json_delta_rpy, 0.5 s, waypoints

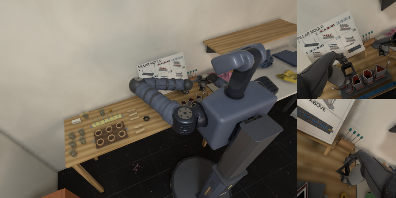R 538 -264 102, 0 0 -100, 97 -26 0, 36, tips 15 21 124, 24 72 125, 6 72 125, -10 43 56, -22 42 51. L 448 -26 248, 5 -27 -96, -100 0 -5, 40, tips 16 -21 124, 23 -77 125, 6 -76 125, -10 -43 56, -22 -42 51. Base. Camera -286 486 1097, 66 -20 -72, -37 -93 -8

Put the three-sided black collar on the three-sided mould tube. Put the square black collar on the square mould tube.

{"right": {"position": {"x": 0.0, "y": 0.7, "z": 0.0}, "grip": 0.22, "thumb": {"thumb_x": 1.2, "thumb_y": 11.0, "thumb_z": -2.1}, "index": {"index_x": -1.8, "index_y": -6.4, "index_z": -1.1}, "middle": {"middle_x": 1.1, "middle_y": -6.0, "middle_z": -1.1}, "ring": {"ring_x": 0.1, "ring_y": -0.4, "ring_z": 0.0}, "little": {"little_x": 0.4, "little_y": 0.0, "little_z": 0.0}}, "left": {"position": {"x": 0.9, "y": 0.9, "z": -95.7}, "rotation": {"roll": -0.2, "pitch": -0.1, "yaw": -0.2}, "grip": 0.27, "thumb": {"thumb_x": 1.9, "thumb_y": -22.4, "thumb_z": -6.0}, "index": {"index_x": -1.0, "index_y": 12.0, "index_z": -2.0}, "middle": {"middle_x": -0.2, "middle_y": 10.4, "middle_z": -2.8}, "ring": {"ring_x": -0.5, "ring_y": 0.5, "ring_z": 0.3}, "little": {"little_x": 0.6, "little_y": 0.8, "little_z": 0.3}}}
